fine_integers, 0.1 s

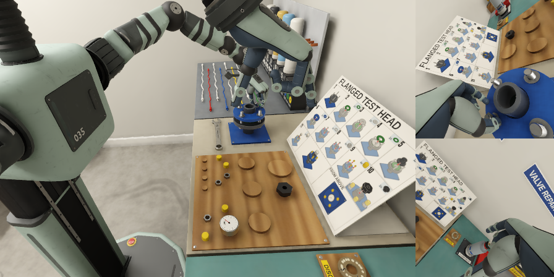R 508 -105 427, -1 0 -100, 100 1 -1, 61, tips 13 -11 103, 13 89 104, 5 37 62, -9 34 56. L 532 463 119, 0 0 -100, -80 60 -1, 17, tips 13 -18 104, 13 -60 105, 5 -36 62, -8 -34 55. Base. Camera 464 -390 573, -14 79 -59, 99 13 -6
50754,-10501,42740,-22143,-22255,103,6068,1267,-1056,10322,1269,8886,10371,510,3659,6230,-861,3386,5565,53245,46318,11943,-13965,28134,-92,1742,1277,-1788,10425,1290,-5953,10511,548,-3629,6210,-826,-3425,5521,0,0,0

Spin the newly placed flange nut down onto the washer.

50859,-10435,42685,-22136,-22250,116,6060,1273,-1056,10331,1277,8803,10424,498,3666,6229,-829,3355,5586,54698,47721,11920,-13961,28134,-116,1751,1236,-1859,10454,1250,-6017,10553,544,-3631,6223,-824,-3425,5531,11,10,1
